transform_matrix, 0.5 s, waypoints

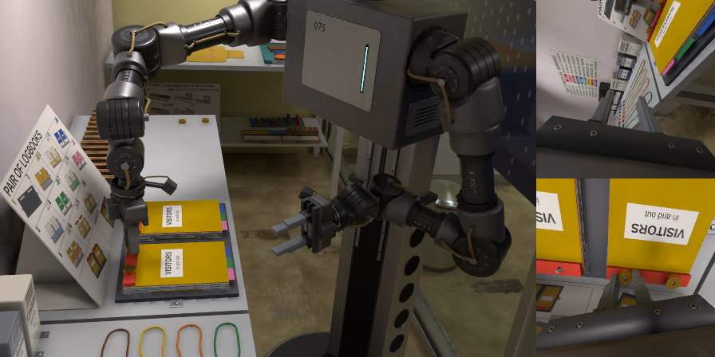R 568 -128 902, 0 -1 -100, 19 98 -1, 23. L 366 113 969, 99 -6 -10, -10 1 -100, 40. Base. Camera 1024 861 1616, -57 -68 -46, -78 62 5
right matrix: -0.981 0.193 -0.002 0.568 0.193 0.981 -0.006 -0.128 0.001 -0.006 -1.000 0.902; gripper: 0.023
left matrix: -0.062 -0.098 0.993 0.366 -0.998 0.009 -0.061 0.113 -0.003 -0.995 -0.099 0.969; gripper: 0.040
base: 0.000 0.000 0.000

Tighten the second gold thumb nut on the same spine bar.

right matrix: -0.977 0.212 -0.003 0.568 0.212 0.977 -0.005 -0.128 0.002 -0.006 -1.000 0.902; gripper: 0.038
left matrix: -0.061 -0.096 0.993 0.366 -0.998 0.009 -0.060 0.113 -0.003 -0.995 -0.097 0.969
